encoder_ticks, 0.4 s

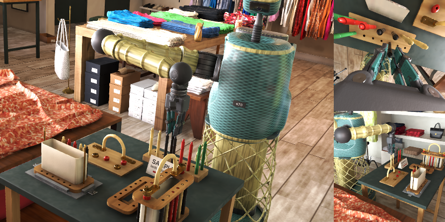R joints 109 53 79 124 102 87 82, 596 -176 146, 0 0 -100, -20 -98 0, 20. Torso joints 540. Base. Camera 2037 277 801, -88 -30 -36, -36 93 10
3288,2647,2948,3458,3207,3041,2976,20,540,0,0,2048

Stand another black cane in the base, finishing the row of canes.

3288,2648,2945,3459,3205,3037,2976,0,541,0,0,2048
